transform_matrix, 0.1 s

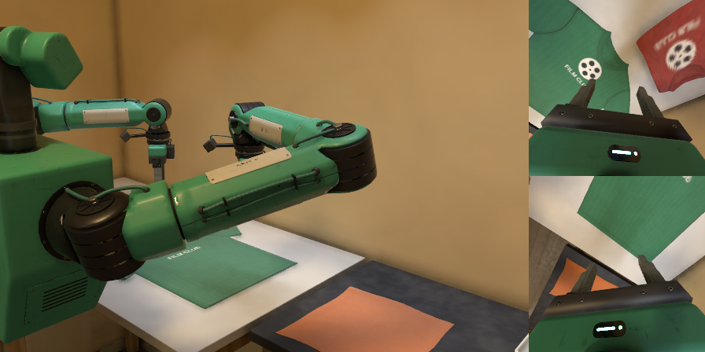R 528 -118 206, 0 1 -100, 68 74 1, 78. L 576 284 166, 0 0 -100, 67 74 0, 79. Base. Camera -361 -970 631, 71 64 -28, 67 -74 1
right matrix: -0.738 0.675 -0.001 0.528 0.675 0.738 0.008 -0.118 0.006 0.006 -1.000 0.206; gripper: 0.078
left matrix: -0.743 0.669 -0.002 0.576 0.669 0.743 0.003 0.284 0.004 0.001 -1.000 0.166; gripper: 0.079
base: 0.000 0.000 0.000

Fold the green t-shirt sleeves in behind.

right matrix: -0.623 0.782 0.006 0.551 0.782 0.623 0.002 -0.117 -0.002 0.006 -1.000 0.185; gripper: 0.073
left matrix: -0.629 0.777 -0.003 0.588 0.777 0.629 0.003 0.282 0.004 -0.001 -1.000 0.150; gripper: 0.074
